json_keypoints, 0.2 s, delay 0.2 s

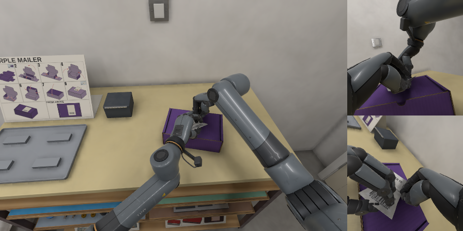R 647 -13 940, -9 6 -99, 75 66 -3, 0, tips 16 41 122, 24 51 125, 6 49 123, -13 51 120. L 576 -12 965, 66 -47 -58, -71 -15 -68, 14, tips 16 -30 123, 25 -60 125, 6 -61 124, -14 -60 121. Base. Camera 130 13 1444, 70 11 -70, 15 -99 0
{"right": {"points": [658.7, -20.2, 1059.7, 639.8, -19.2, 940.8, 654.8, -6.0, 940.2], "thumb": [15.7, 40.7, 121.7], "index": [23.8, 50.8, 124.5], "middle": [5.6, 49.2, 123.1], "ring": [-12.9, 51.0, 120.3]}, "left": {"points": [496.7, 44.7, 1035.2, 564.0, -14.8, 953.8, 587.9, -9.7, 976.8], "thumb": [16.3, -30.0, 123.2], "index": [24.6, -59.7, 124.9], "middle": [5.6, -60.6, 123.8], "ring": [-13.7, -59.6, 120.6]}, "base": [0.0, 0.0, 0.000]}

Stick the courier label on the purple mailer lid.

{"right": {"points": [659.1, -20.7, 1055.8, 639.5, -19.6, 937.0, 654.5, -6.5, 936.3], "thumb": [18.8, 58.6, 114.9], "index": [22.8, 40.4, 120.2], "middle": [5.6, 46.2, 122.1], "ring": [-12.9, 51.3, 120.5]}, "left": {"points": [488.8, 45.4, 1036.7, 546.6, -16.1, 946.4, 589.2, -7.0, 987.2], "thumb": [17.5, -13.1, 122.6], "index": [25.3, -69.9, 125.0], "middle": [5.6, -69.6, 124.6], "ring": [-14.7, -69.6, 120.6]}}
